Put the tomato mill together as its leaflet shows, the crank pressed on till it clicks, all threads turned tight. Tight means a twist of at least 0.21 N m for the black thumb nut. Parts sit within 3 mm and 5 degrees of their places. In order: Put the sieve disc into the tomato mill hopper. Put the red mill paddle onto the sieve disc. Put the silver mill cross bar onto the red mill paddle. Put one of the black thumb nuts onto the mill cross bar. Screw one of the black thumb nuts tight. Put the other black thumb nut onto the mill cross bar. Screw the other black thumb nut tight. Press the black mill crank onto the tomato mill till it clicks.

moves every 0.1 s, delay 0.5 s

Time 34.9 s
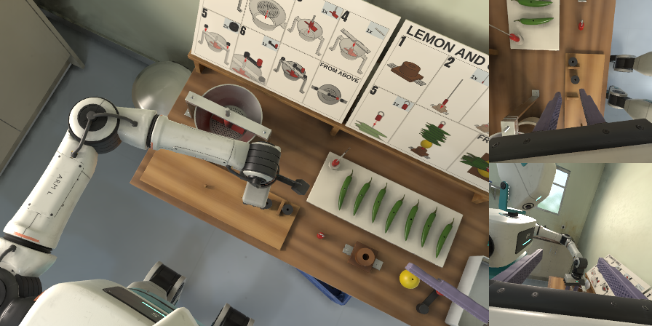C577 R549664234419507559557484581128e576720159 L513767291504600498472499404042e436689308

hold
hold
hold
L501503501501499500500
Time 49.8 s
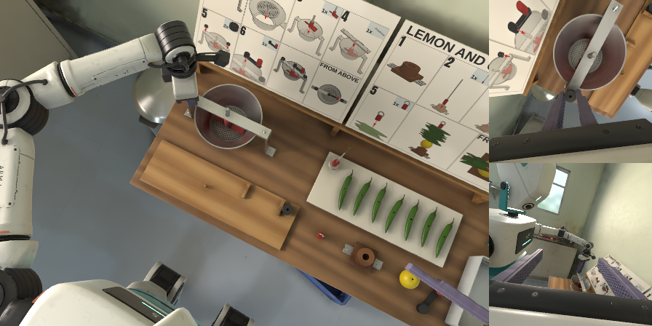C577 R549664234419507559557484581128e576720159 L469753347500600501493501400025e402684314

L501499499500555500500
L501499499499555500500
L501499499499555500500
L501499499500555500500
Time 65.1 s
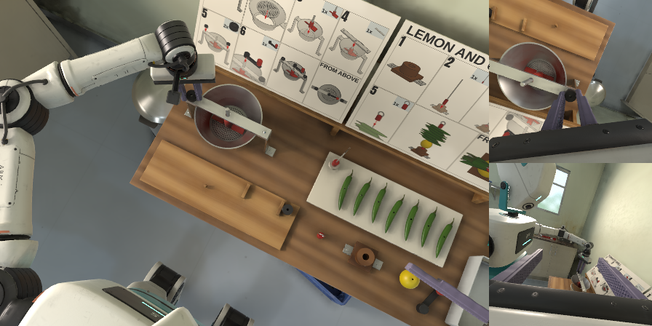C577 R549664234419507559557484581128e576720159 L470753347500600500400500507025e402684314

hold
hold
hold
hold
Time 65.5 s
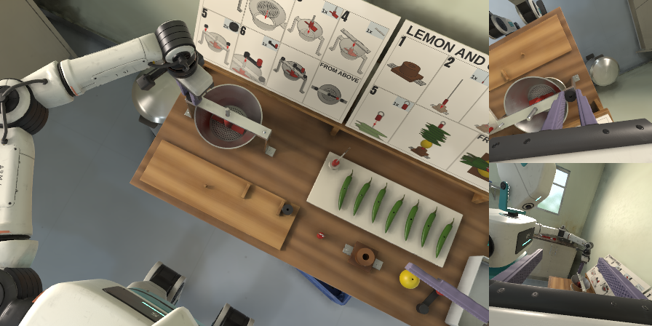C577 R549664234419507559557484581128e576720159 L470753347500600500430500571025e402684314

L500498500
hold
hold
L500498500500500500510
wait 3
L500500499499492501500
L500501500499472501500
L500501500500455500500
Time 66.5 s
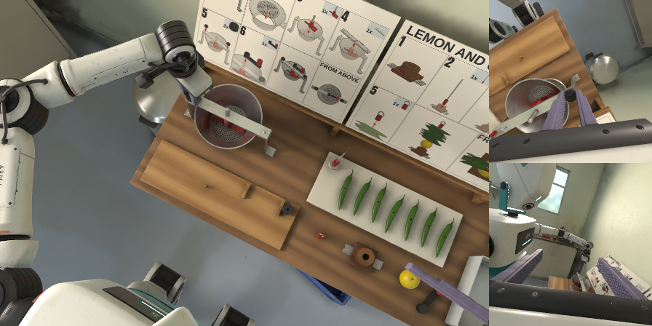C577 R549664234419507559557484581128e576720159 L470753347500600500431500573025e402684314

L500500499500449500500
L500500500500449500500
L500501500500449500500
L500501500500448500500
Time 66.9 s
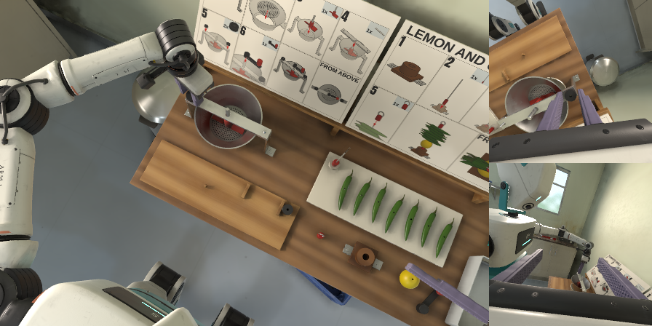C577 R549664234419507559557484581128e576720159 L470752347500600500424500565035e402683314

L499500500500448500500e500496501
L500500500500449500500
L500499500500449500500
L500500500500448500500
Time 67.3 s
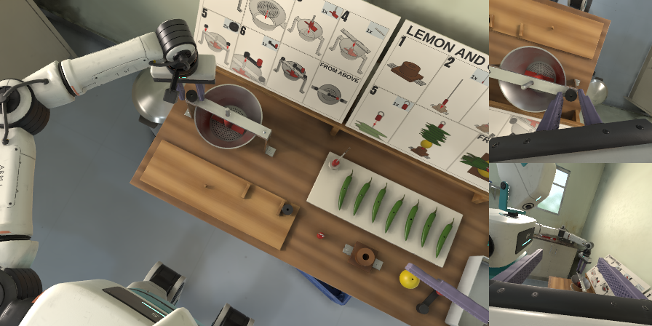C577 R549664234419507559557484581128e576720159 L470752347500600500400500495035e402684314

L500500500500448500500
L500500500500449500500
L500500500500449500500
L500500500500448500500
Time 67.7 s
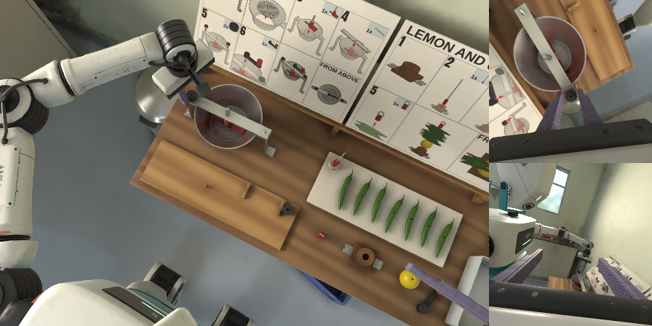C577 R549664234419507559557484581128e576720159 L470752347500600500433500426035e402683314

L500500500500448500500
L500500500500449500500
L500500500500449500500
L500500500500448501500
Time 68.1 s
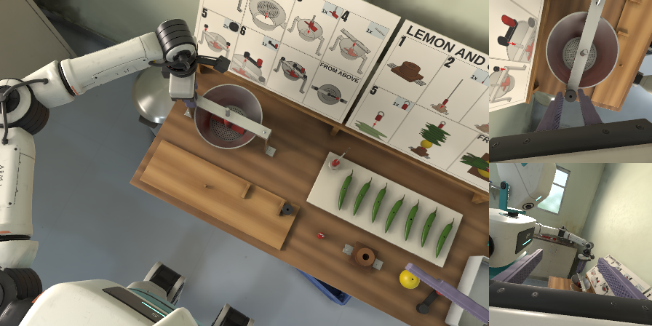C577 R549664234419507559557484581128e576720159 L470752347500600500515500401035e402683314

L500500500500448501500
L500500500500449500500e500496501
L500500500501449500500
L500500500501448500500
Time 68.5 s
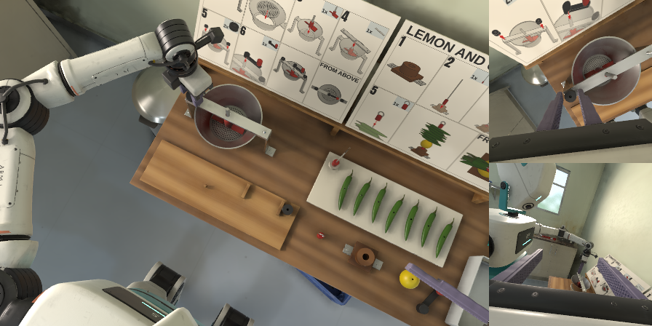C577 R549664234419507559557484581128e576720159 L470752347500600500581499441035e402684314

L500500500500448500500
L500500500499449500500
L500500500500449500500
L500500500500448500500
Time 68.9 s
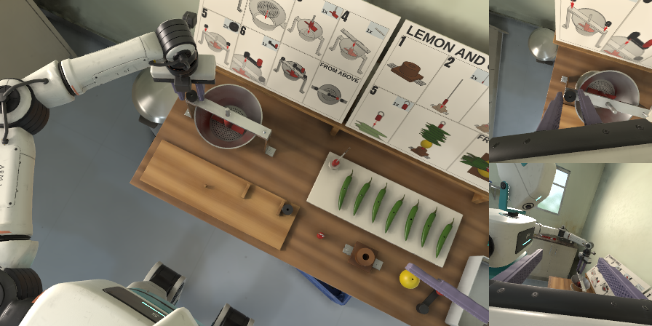C577 R549664234419507559557484581128e576720159 L470752347500600500600500506035e402683314

L500500500500448500500
L500500500500457500500
L500500499500477500500
hold
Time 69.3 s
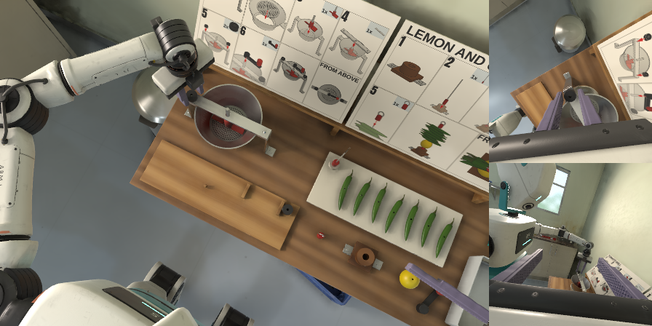C577 R549664234419507559557484581128e576720159 L470752347500600500559500581035e402683314

L500500500
L500500501500500500465
hold
hold
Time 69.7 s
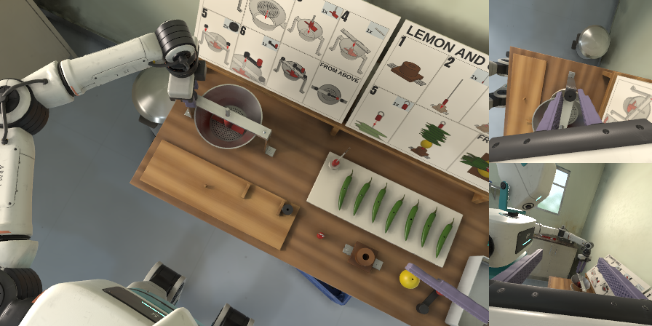C577 R549664234419507559557484581128e576720159 L470752347500600500505500600035e402684314

hold
hold
hold
L500500500500509500500
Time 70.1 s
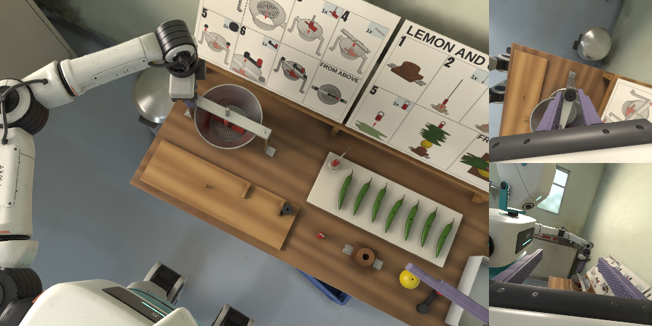C577 R549664234419507559557484581128e576720159 L470752347500600500503500600035e402684314

L500500500500530500500
L500500500500547500500
L500500500500553500500
L500500500500554500500
L500500501500554500500
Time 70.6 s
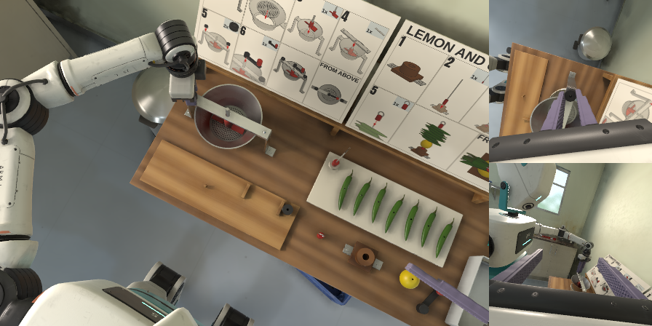C577 R549664234419507559557484581128e576720159 L470752347500600500508500600025e402684314

L500500501500554500500e501496501
L500500501500554500500
L501500501500554500500
L501500501500554500500
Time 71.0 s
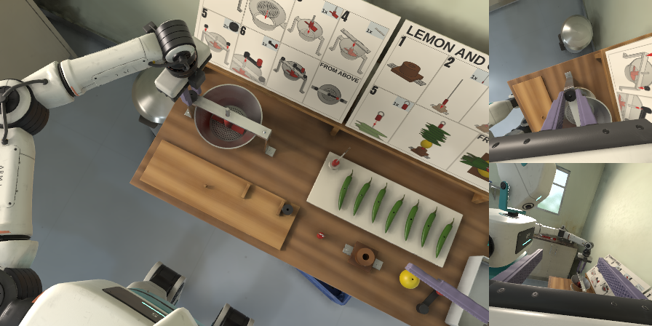C577 R549664234419507559557484581128e576720159 L470752347500600500575500567025e402684314

L501500501500554500500
L501500501500554500500
L501500501500554500500
L501499501500554500500
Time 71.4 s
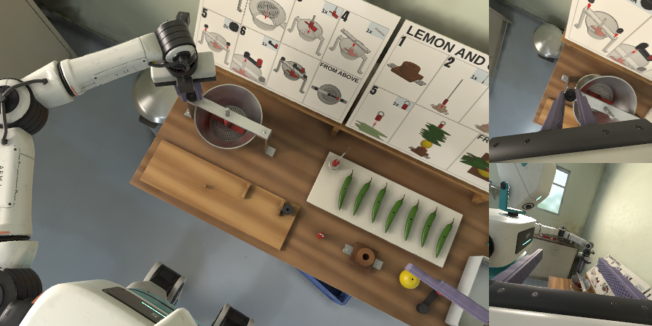C577 R549664234419507559557484581128e576720159 L470752347500600500600500491025e402683314

L501499501500554500500
L501499500500554500500
L501499500500554500500
L501499500499554500500
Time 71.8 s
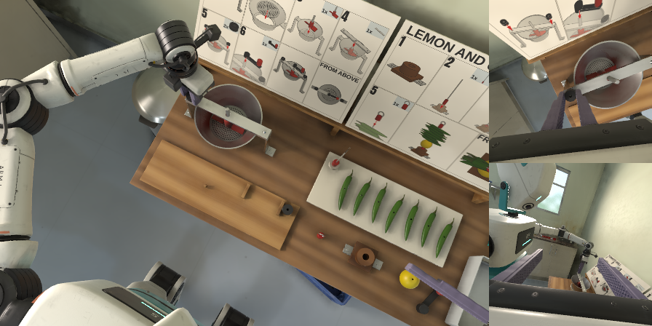C577 R549664234419507559557484581128e576720159 L469752347500600500569500427025e402683314

L501499500499554500500
L501499500499554500500
L501499500499554500500e500496500
L501499500499554500500
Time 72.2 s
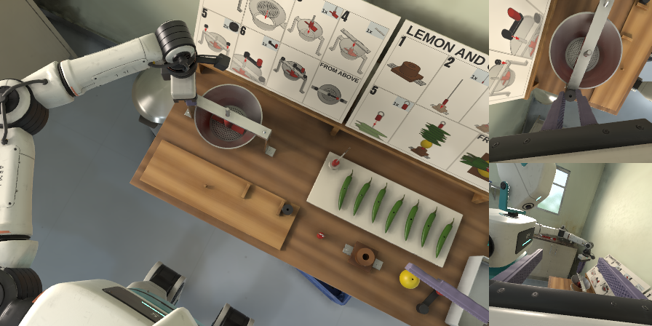C577 R549664234419507559557484581128e576720159 L469752347500600500494500400025e402684314

L501499500500550500500
L501499500500542500500
L501499500500535500500
L501499500500533500500
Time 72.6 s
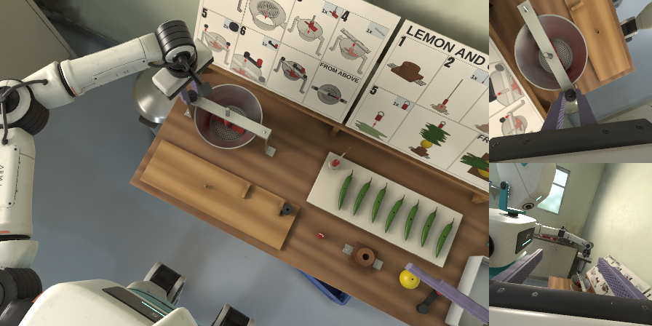C577 R549664234419507559557484581128e576720159 L469752347500600500423500436025e402684314

L501499500500533500500
L501499499500533500500
L501499499500528500500
L500499500500517500500
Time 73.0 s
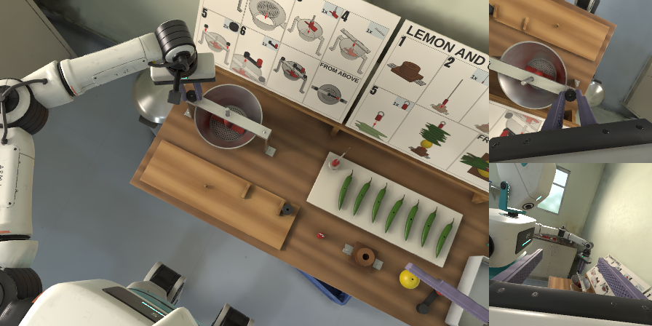C577 R549664234419507559557484581128e576720159 L470752347500600500400500500025e402683314

hold
hold
L500499500500501500516
hold
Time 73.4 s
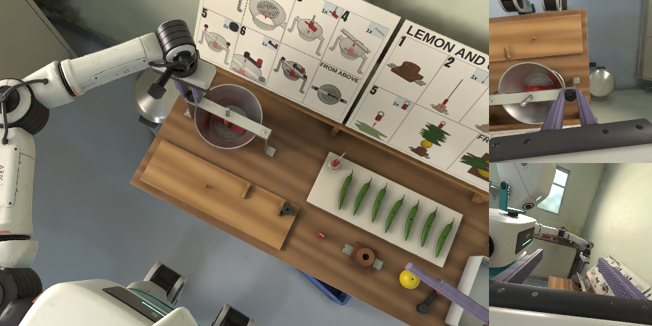C577 R549664234419507559557484581128e576720159 L470752347500600500412500548026e402684314

hold
L500500499
hold
hold
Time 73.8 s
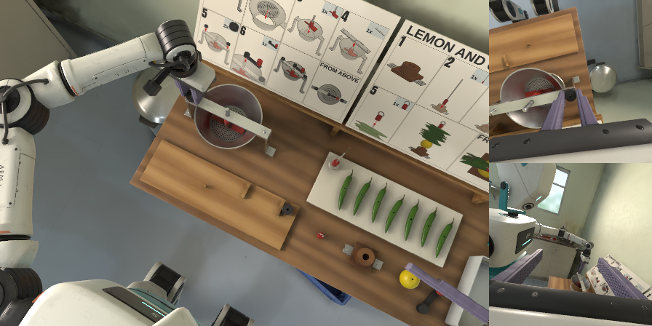C577 R549664234419507559557484581128e576720159 L470752347500600500414500552026e402684314

hold
hold
hold
L500501500
hold
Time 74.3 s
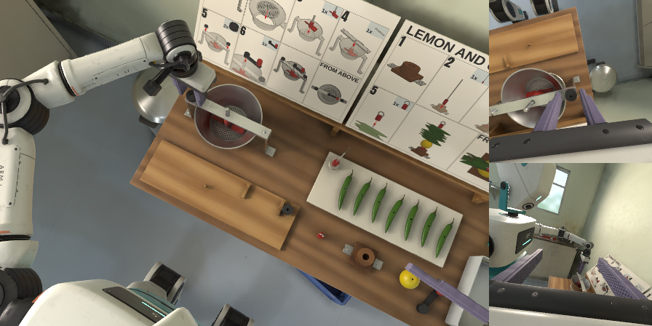C577 R549664234419507559557484581128e576720159 L470752347500600500415500553042e402684314

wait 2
L499491500
L500482499
L505474494500496500500
L512472487500491500500
L521472478500484500500
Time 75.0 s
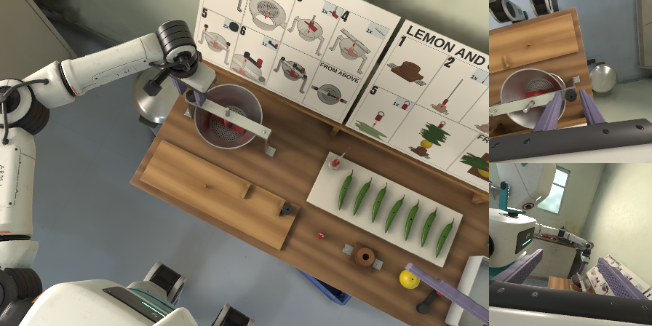C577 R549664234419507559557484581128e576720159 L470752347500600500415500552042e402684314

L528476469500478500500
L533487464500474500500
L534498463499473500500e524493498
L534509463499473500500e527500498
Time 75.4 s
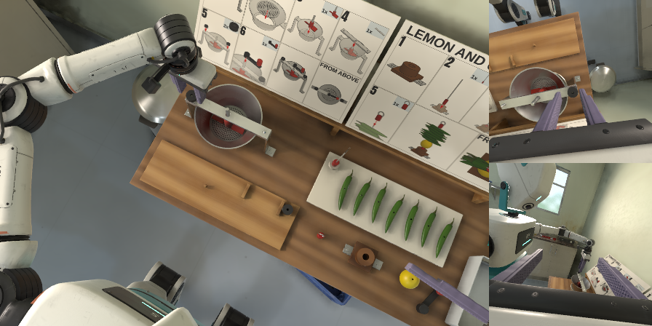C577 R549664234419507559557484581128e576720159 L472742344500600500412500547042e403679314

L533518464500473500500e527505497
L532525465500474500500
L530527466499475499500
L530528467500475499500
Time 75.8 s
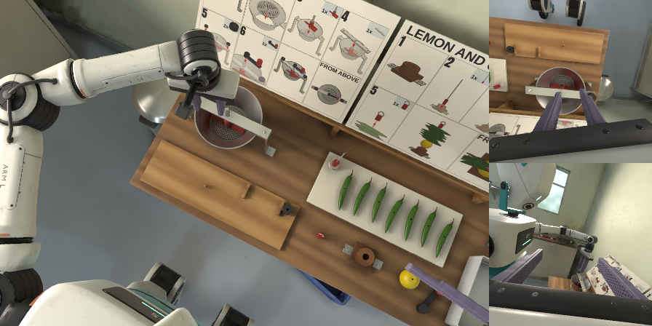C577 R549664234419507559557484581128e576720159 L484736331500600501401500517042e410676314

L530529468500475499500
L530529468500475499500
L530528468500476500500
L530529468500476500500
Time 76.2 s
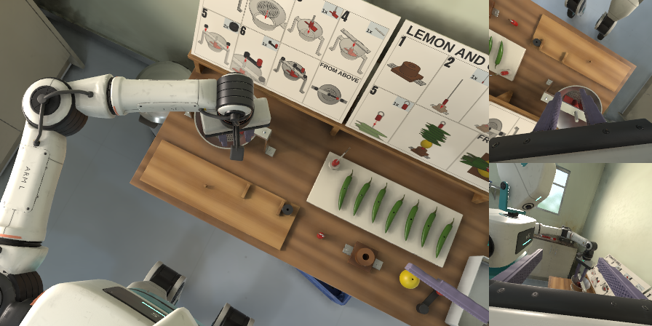C577 R549664234419507559557484581128e576720159 L498744316499600500403499477042e422678312

L529529468500476499500
L527527471500478499500
L523526475500481499500
L519527480500485499500
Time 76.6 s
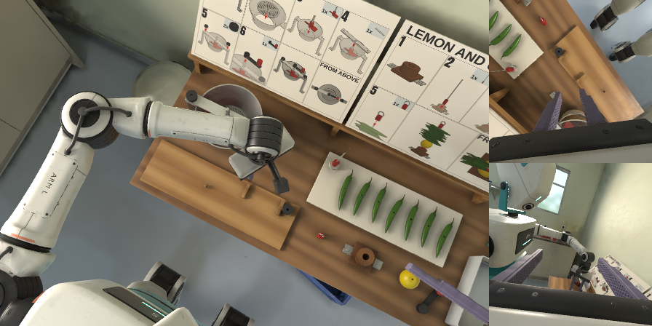C577 R549664234419507559557484581128e576720159 L511757301500600500418500442042e435684309

L514528484500489499500
L508525492501494499500
L503520497
L500510500
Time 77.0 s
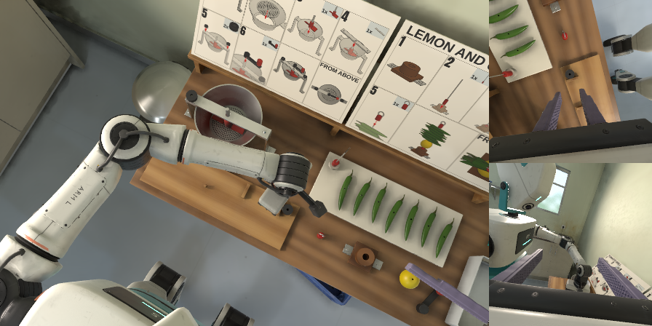C577 R549664234419507559557484581128e576720159 L524769288499600500443499418042e449691301

L500503500500500500500
L500500501
hold
hold
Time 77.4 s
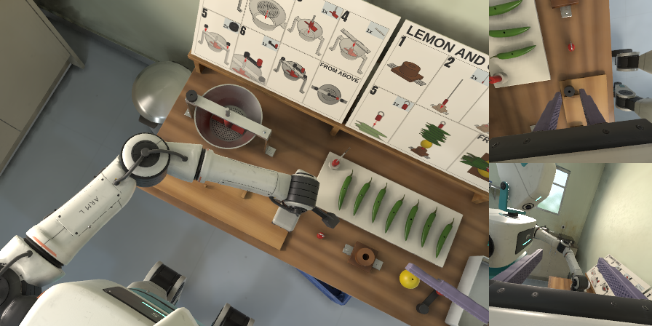C577 R549664234419507559557484581128e576720159 L529782282500600500455500411042e456698294

L501504500
L503508501
L502509501
L501508500
L500505500
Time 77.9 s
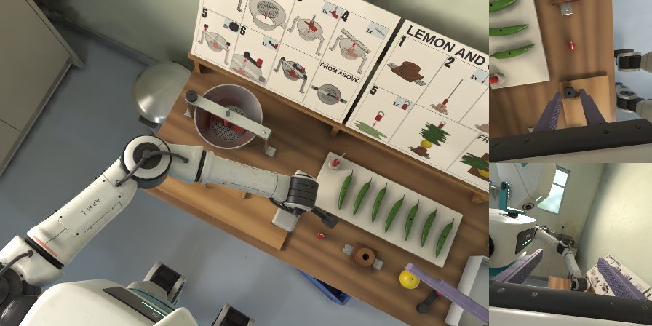C577 R549664234419507559557484581128e576720159 L529783282500600500455500411042e456699294

hold
hold
L500500500500500500460
L500500500500500500460
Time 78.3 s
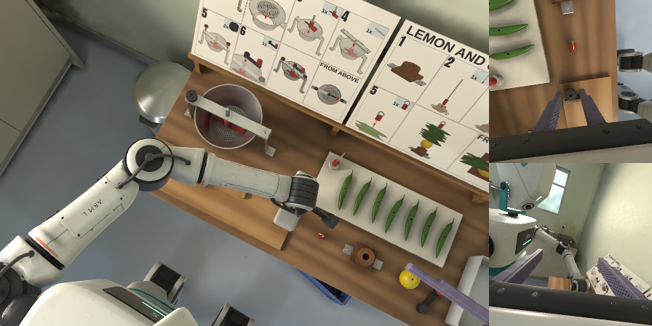C577 R549664234419507559557484581128e576720159 L529785282500600500455500411042e457700293

L500500500500500500460
L500500500500500500472
hold
hold
hold
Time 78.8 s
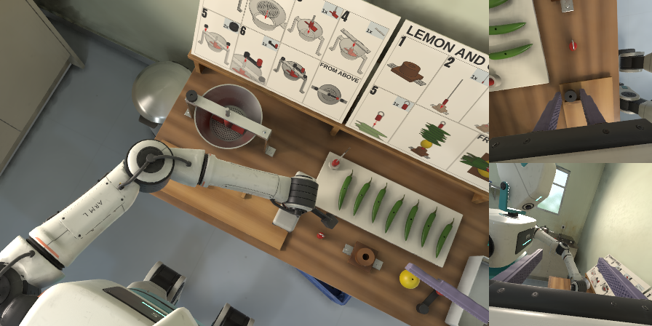C577 R549664234419507559557484581128e576720159 L529787282500600500455500411042e457701292

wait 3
L503493496
L505485493500498500500
L504477496500491500500
L501473503499483500500
L496473514499473500500
L491476523500465500500
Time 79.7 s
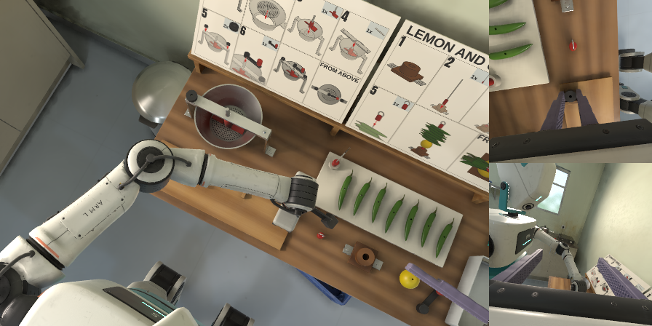C577 R549664234419507559557484581128e576720159 L529787282500600500455500411026e457701292

L489477526500462500500
L489476527500462500500
L488476527500462501500
L489476527500462501500
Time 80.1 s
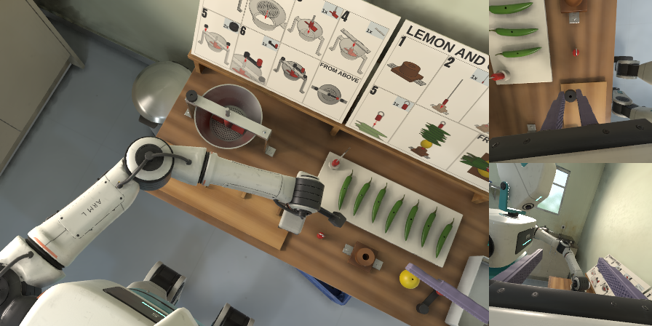C577 R549664234419507559557484581128e576720159 L531776282500600500473500404026e457695294

L489477527500462500500
L489476526500462500500
L488477526500462501500
L489477527500462501500
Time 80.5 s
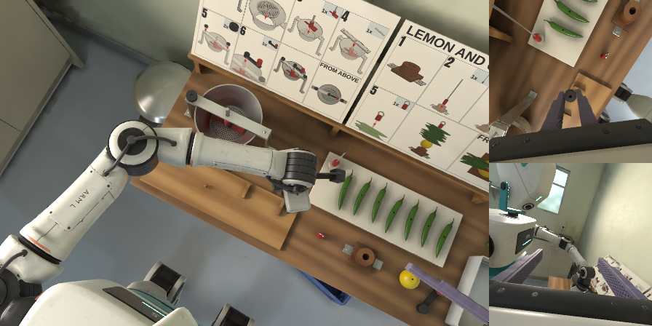C577 R549664234419507559557484581128e576720159 L526765294501600500529500404026e450690300

L489477526500462500500
L489477526501462500500
L489479525501464500500
L491483523500467500500
